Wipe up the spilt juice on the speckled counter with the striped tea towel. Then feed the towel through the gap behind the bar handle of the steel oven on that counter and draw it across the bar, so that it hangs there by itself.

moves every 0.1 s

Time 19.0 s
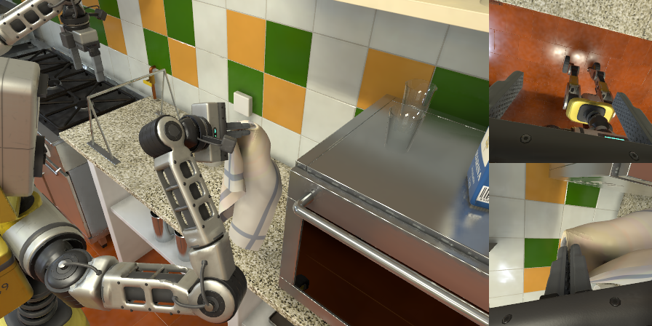C537 R503604418568532566504588453002e490645348 L391611499500600499573499432110e335590470

R520455462519514498500
R520456462520515498500
R521457461520515498500
R521458461519514498500
R521461463518513497500
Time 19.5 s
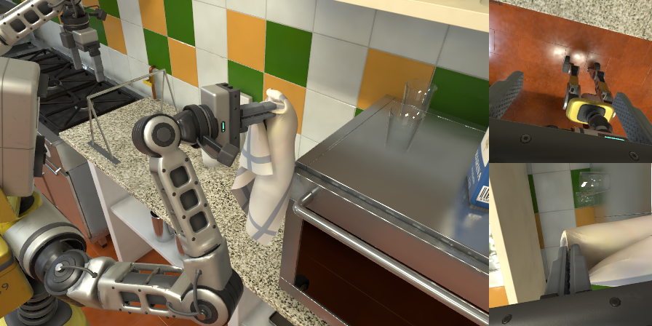C537 R515580396585507553499599488002e488641344 L391611499501600500573499432110e335590470

R520464465516512496500
R521469467515510495500
R522473470514508494500
R523477472512507494500e498503492
R523480474511507493500e498504491
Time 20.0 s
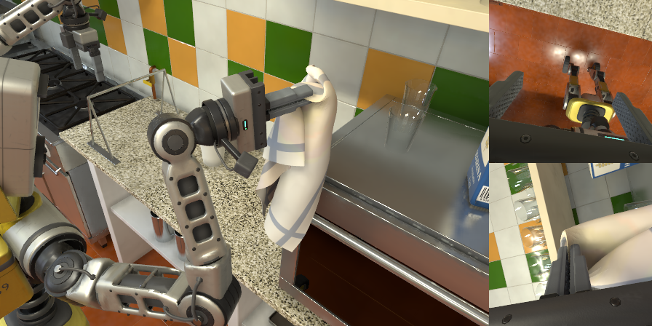C537 R527564379592487537509599513002e487641341 L391611499501600500573499432110e335591470

R523481475510507492500e499506493
R523481475510506492500e499505494
R523481474511506493500
R522482474511506493500
R521482476510505492500
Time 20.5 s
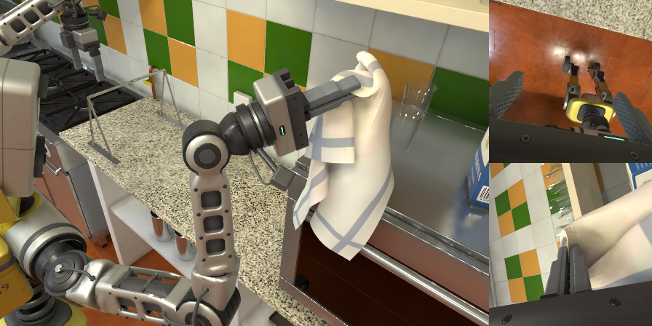C537 R539554365592468522525592530002e486642339 L391611499501600500573499432110e335591470

R520483477509505493500
R517486481508505494500
R513489484506504495500
R509493489504502497500
R505495493503501498500
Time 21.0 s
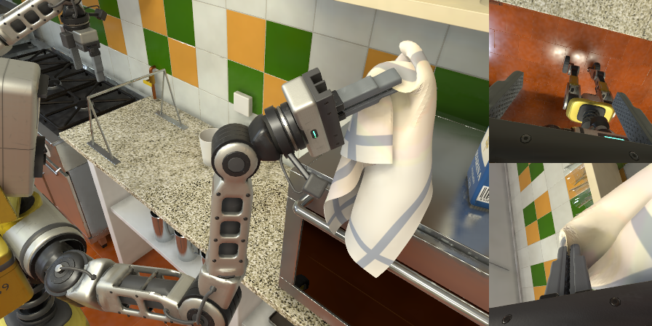C537 R547548356590458512535585539002e487642341 L391611499500600500573499432110e335591470

hold
hold
hold
R500500500500501500500
hold
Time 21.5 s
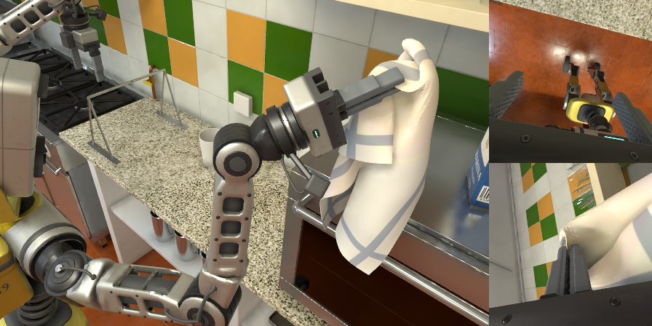C537 R547547356590457510536585539002e487642341 L391611499500600500573499432110e335591470

hold
hold
hold
hold
hold
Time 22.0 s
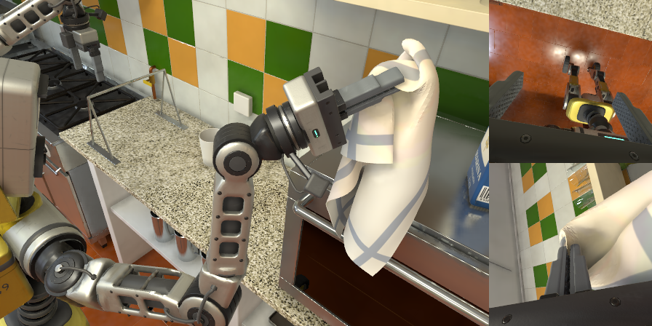C537 R547547356590457510536585539002e487642341 L391611499500600500573499432110e335591470

hold
hold
hold
hold
hold
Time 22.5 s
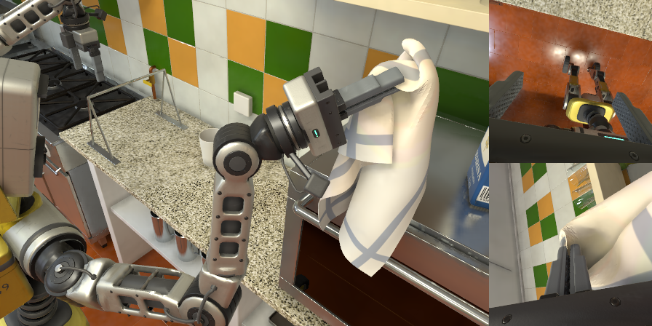C537 R547547356590457510536585539002e487642341 L391611499500600500573499432110e335591470

hold
hold
hold
hold
hold
